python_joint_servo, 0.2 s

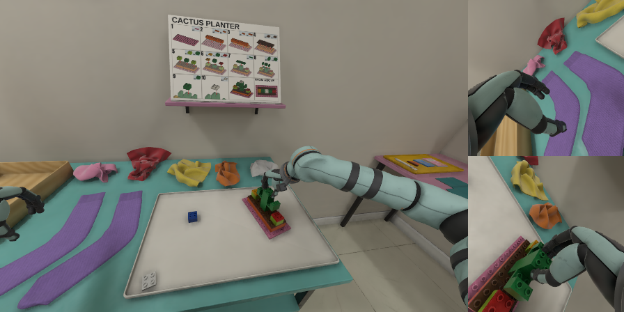R joints 71 80 -51 111 89 -73 61, 570 -267 118, 1 0 -100, 98 22 0, 26, tips 13 19 104, 17 58 105, 3 58 105. L joints 139 98 -123 119 -119 64 -141, 521 337 186, 0 0 -100, -100 -8 0, 53, tips 13 -6 104, 18 -72 106, 3 -72 105. Torso joints 163. Base. Head -15 18. Camera 208 -23 501, 83 -24 -51, -25 -97 6
right.servo_j([1.239, 1.391, -0.888, 1.931, 1.551, -1.283, 1.061])
right.gripper.move(0.026)
right.move_thumb(0.013, 0.019, 0.104)
right.move_index(0.017, 0.058, 0.105)
right.move_middle(0.003, 0.058, 0.105)
left.servo_j([2.425, 1.713, -2.151, 2.080, -2.083, 1.116, -2.457])
left.gripper.move(0.053)
left.move_thumb(0.013, -0.006, 0.104)
left.move_index(0.018, -0.072, 0.106)
left.move_middle(0.003, -0.072, 0.105)
torso.move(0.163)
base.move(0.000, 0.000, 0.000)
head.move(-0.257, 0.310)

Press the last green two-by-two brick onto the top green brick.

right.servo_j([1.251, 1.395, -0.886, 1.933, 1.569, -1.298, 1.065])
right.move_thumb(0.013, 0.018, 0.104)
right.move_index(0.017, 0.059, 0.105)
right.move_middle(0.003, 0.059, 0.105)
left.servo_j([2.429, 1.717, -2.150, 2.082, -2.083, 1.120, -2.460])
left.move_thumb(0.013, -0.007, 0.105)
head.move(-0.257, 0.311)
